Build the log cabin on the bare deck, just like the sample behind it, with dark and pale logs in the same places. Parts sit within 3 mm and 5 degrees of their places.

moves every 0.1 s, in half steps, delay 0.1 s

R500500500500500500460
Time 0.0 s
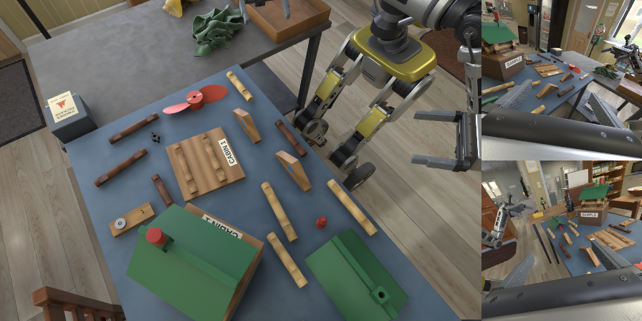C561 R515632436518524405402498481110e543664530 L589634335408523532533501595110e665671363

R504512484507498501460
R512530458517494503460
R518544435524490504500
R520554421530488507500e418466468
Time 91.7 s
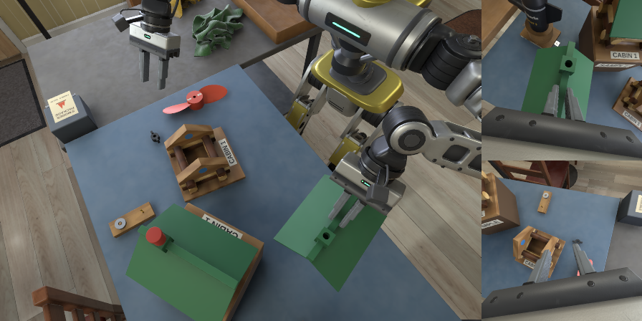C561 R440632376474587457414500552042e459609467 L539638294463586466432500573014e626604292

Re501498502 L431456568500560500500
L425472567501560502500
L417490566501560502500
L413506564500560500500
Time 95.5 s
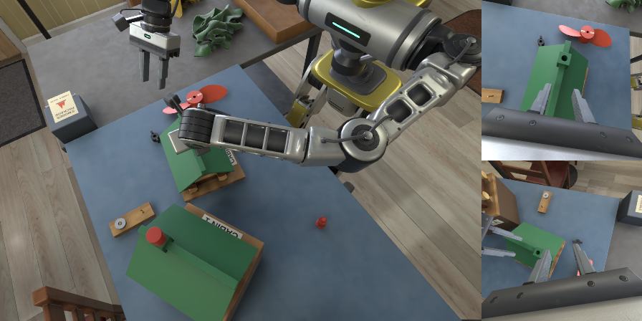C561 R440632376474587457414500552042e459608468 L469652345477587544588500547041e556615309

L599516450502472499500
L604526449502470499500
L605530448502468499500
L605528448500468500500e625504458
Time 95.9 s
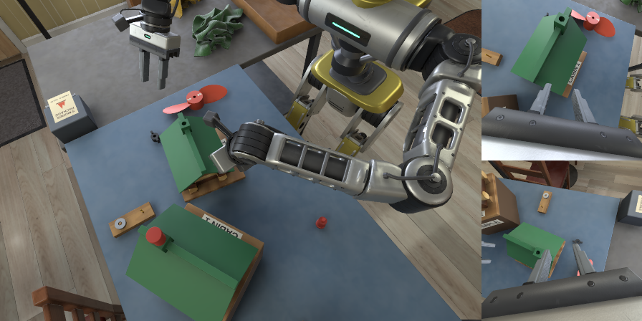C561 R440632376474587457414500552042e459608468 L488655335469587539578500563041e575617296

L604528446500470500500
L604528446502470499500
L605528448502470499500
L605528448500470497500
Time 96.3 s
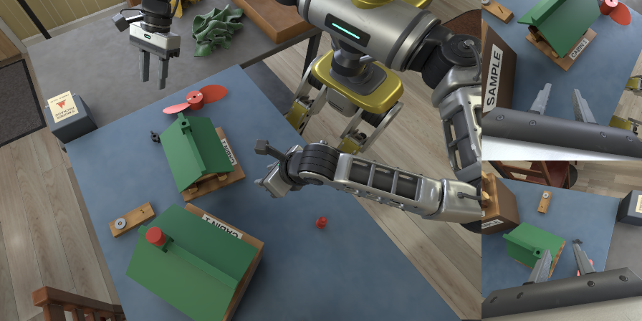C561 R440632376474587457414500552042e459609468 L511661323460586530560500580041e604619289

L604526446499470498500
L603526447500470500500
L603526447500470500500
L593524452500472500500
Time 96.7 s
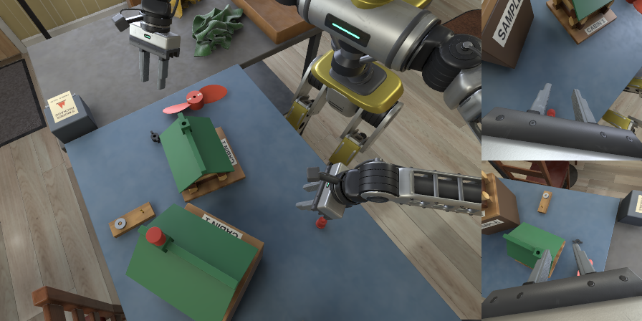C561 R440632376474587457414500552042e459609468 L538668310453586519537500593041e639617296

L579520459502476499500
L551514475500486497500
L520506490
hold
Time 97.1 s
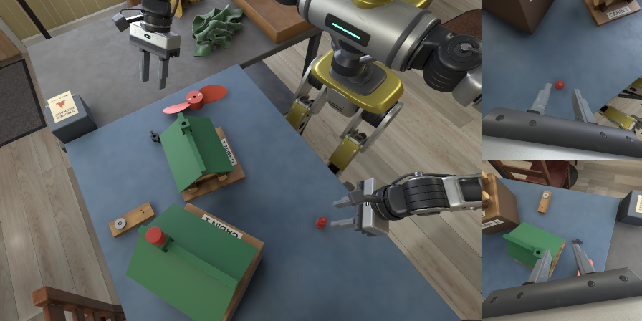C561 R440632376474587457414500552042e459609468 L552671303451586512523500597041e650614303

hold
L497502500
L488522501
L481542504
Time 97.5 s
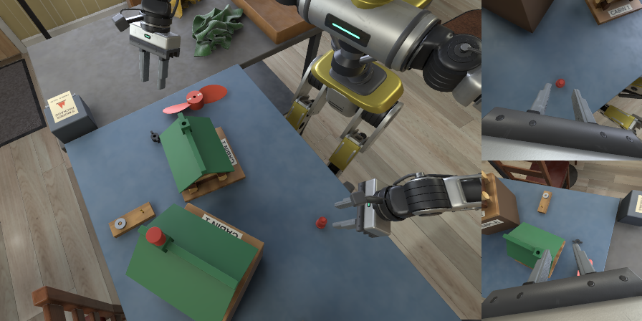C561 R440632376474587457414500552042e459609467 L552672302452587512523500597041e650614303

L478546507
L479540505
L485530503
L491520501
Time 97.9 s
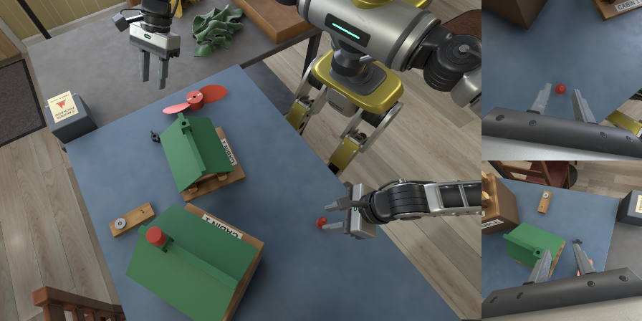C561 R440632376474587457414500552042e459609467 L547681303452587512524500597041e644618300

L496510501
L498504501
hold
L500500500
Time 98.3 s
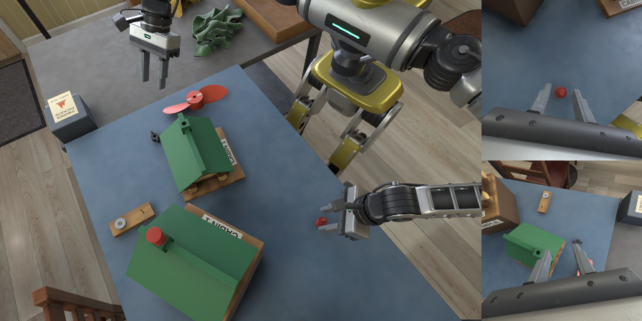C561 R440632376474587457414500552042e459609467 L546684304452587512524500597041e643619299

L500500500500498500460
hold
hold
hold
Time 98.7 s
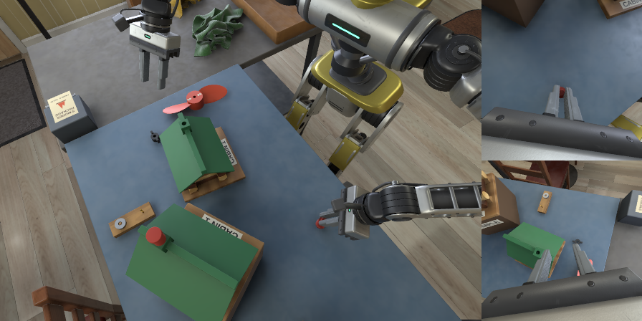C561 R440632376474587457414500552042e459609467 L546684304452587512523500597011e643619299

hold
hold
R531506478489506491500 L494474502499508516500
R563510451476514480500 L486450505498518531500
R586512435467518472500 L481442511495522541500
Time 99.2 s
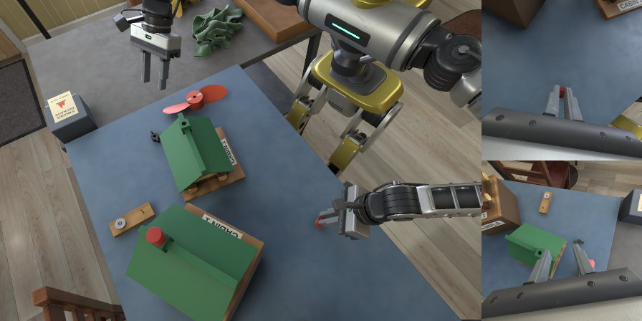C561 R445633372477585453416508554042e458610466 L545680304445583513527502596011e646617301

R596516428464520464500e494512482 L473444517495524548500
R599516428467516458500 L470450520494522549500
R594514432471514454500 L473454517491520549500
R585512440477510455500 L475458516491516546500
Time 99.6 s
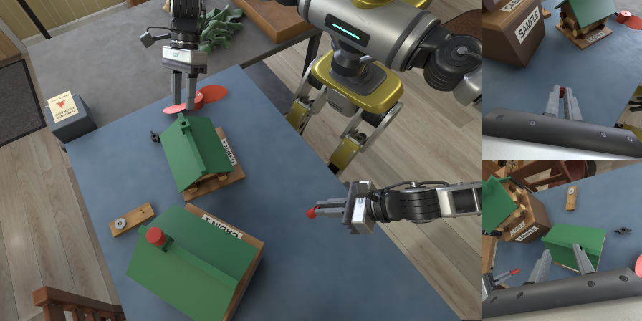C561 R463636359489576436429539559042e457612463 L540669307425563521538516591011e650616303

R574510449484508457500 L478464514492512540500
R567508453488506459500 L479466515493512538500
R564508456491504460500 L479468515491512539500
R564510458492504459500 L479466513491510539500
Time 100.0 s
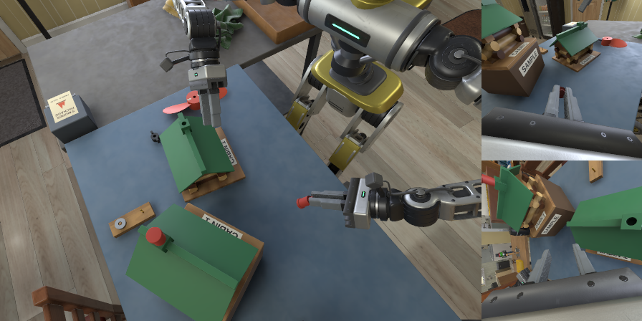C561 R480638346509567426451567556042e456618454 L535661311411538526540533585011e652616304

R565510457494504458500e502524462 L481464514491508539500e496530501
R573510451499502451500e503528450 L477460517489508545500e490544500
R583512447503498443500e508538440 L474454519487506554500e487560502
R587512446506496441500e512542435 L475454516489504553500e487574509
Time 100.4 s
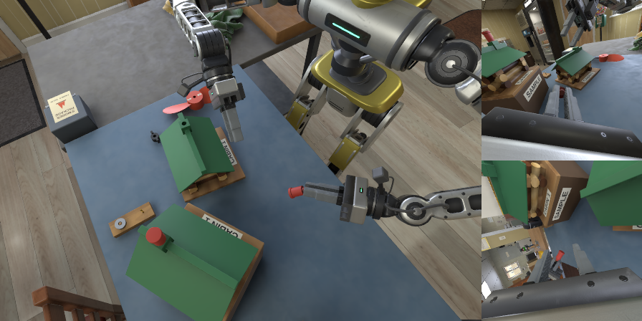C561 R495640336528558423479582554042e456624445 L531653314406512531533551580011e650622304

R582510450510496443500 L482464513491502541500e490580520
R571510458513496451500 L493480508495500524500
R555508467514496462500
R530504480507496480500 L498498501
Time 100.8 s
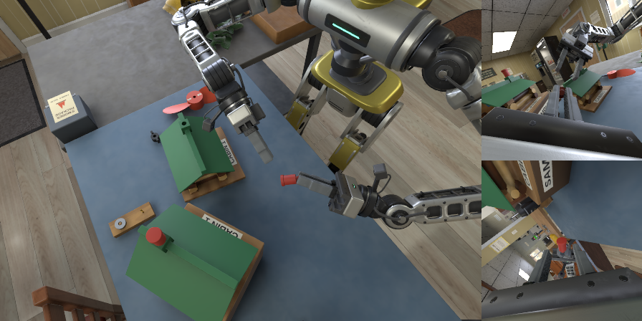C561 R515643324555545429515578561042e460635428 L527646317407485532516563576011e648637307

L498500501500500500500
hold
hold
R510504493500502503500
